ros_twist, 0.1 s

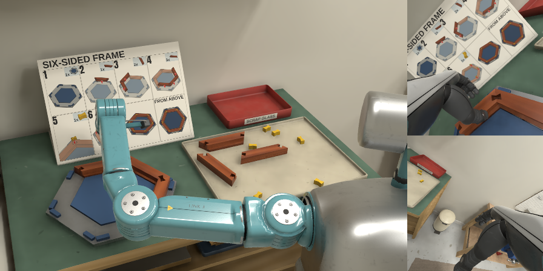R 371 -333 300, 0 0 -100, 100 0 0, 96, tips 15 -12 123, 21 106 124, 4 106 125. L 500 642 64, 1 0 -100, -94 -34 0, 41, tips 15 -18 125, 21 -75 125, 4 -75 126. Base. Camera -648 448 891, 83 -4 -56, -3 -100 3

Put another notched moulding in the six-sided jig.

right_twist: {linear: {x: 0.000, y: 0.000, z: 0.000}, angular: {x: 0.00, y: 0.00, z: 0.00}}
right_gripper: {position: 0.096}
right_thumb: {thumb_x: 0.000, thumb_y: 0.000, thumb_z: 0.000}
right_index: {index_x: 0.000, index_y: 0.000, index_z: 0.000}
right_middle: {middle_x: 0.000, middle_y: 0.000, middle_z: 0.000}
left_twist: {linear: {x: 0.080, y: -0.207, z: 0.007}, angular: {x: 0.00, y: 0.00, z: 0.00}}
left_gripper: {position: 0.042}
left_thumb: {thumb_x: 0.000, thumb_y: 0.000, thumb_z: 0.000}
left_index: {index_x: 0.000, index_y: 0.000, index_z: 0.000}
left_middle: {middle_x: 0.000, middle_y: 0.000, middle_z: 0.000}
cmd_vel: {linear: {x: 0.000, y: 0.000}, angular: {z: 0.00}}
